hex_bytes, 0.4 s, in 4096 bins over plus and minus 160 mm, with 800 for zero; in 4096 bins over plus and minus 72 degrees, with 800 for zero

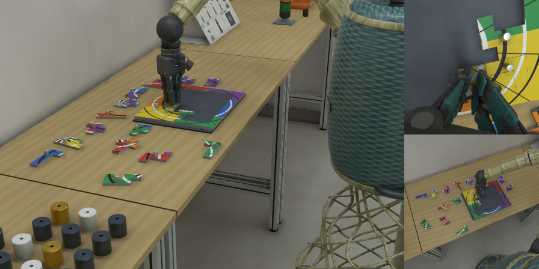R -107 706 1791, 0 100 -1, -78 -1 -62, 11. Base. Camera 747, 0 43 90, 100 1 0

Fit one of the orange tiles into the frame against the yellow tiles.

7F680B84B804805804EFB800800800
